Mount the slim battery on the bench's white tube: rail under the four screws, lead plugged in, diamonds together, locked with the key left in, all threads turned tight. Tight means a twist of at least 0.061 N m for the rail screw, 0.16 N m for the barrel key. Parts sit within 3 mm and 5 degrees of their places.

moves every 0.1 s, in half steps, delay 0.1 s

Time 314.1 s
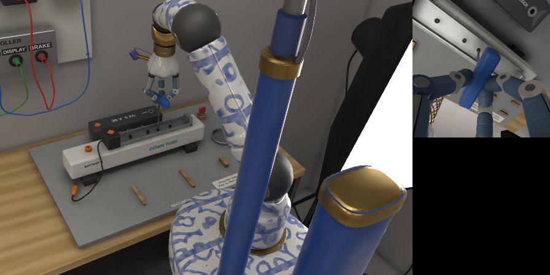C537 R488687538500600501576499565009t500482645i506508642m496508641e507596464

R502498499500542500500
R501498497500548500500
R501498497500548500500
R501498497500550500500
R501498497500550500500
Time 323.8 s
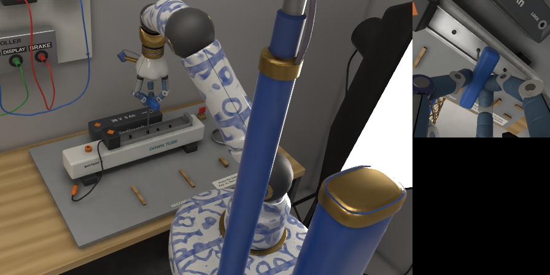C537 R481686533500600502581499559009t500482645i506508642m497508641e503597459

R500500496500610500500e465524483
R500500496500602500500
R498498496502562499500
R499496498500522500500
R500492500
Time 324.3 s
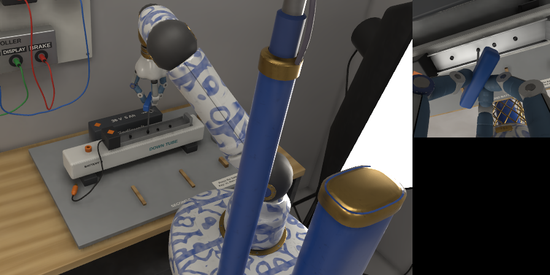C537 R481686532502600501596498473009t500482645i506508642m497508641e495602455

R501488502500492500500
R501488502500450500500
R502494504500406500500
R503494505500386500500
R500494504500382500500e531480515
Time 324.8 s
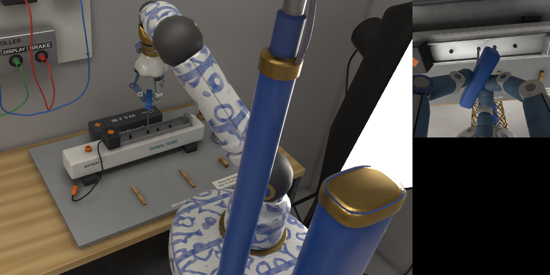C537 R481684533501600502598499520009t500482645i506508642m497508641e501597457

R498494505500382500500
R497494504500384500500
R497494504500384500500
R495494503500382500500
R495494503500382500500
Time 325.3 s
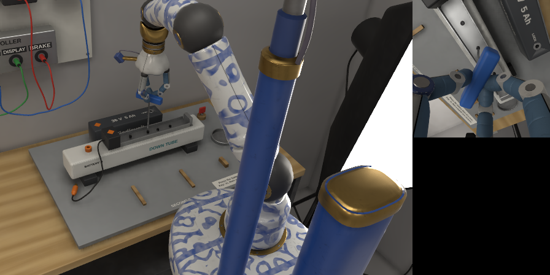C537 R480683534499600502525499597009t500482645i506508642m497508641e510593462

R496492500498384501500e519494514
R495494498498384501500
R495494498500384500500
R496494497500384500500
R497494495500382500500
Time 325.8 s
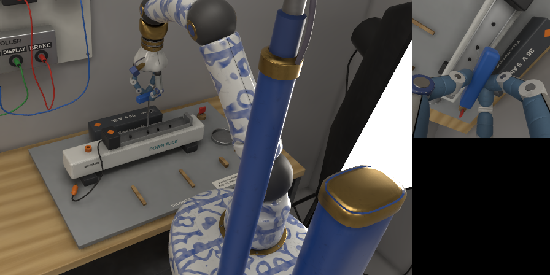C537 R479681534498600499424499565009t500482645i506508642m497508641e515592466

R497494495500382500500
R500494496500384500500
R500494496498384501500e511498508
R502494495498382501500
R502494495500382500500
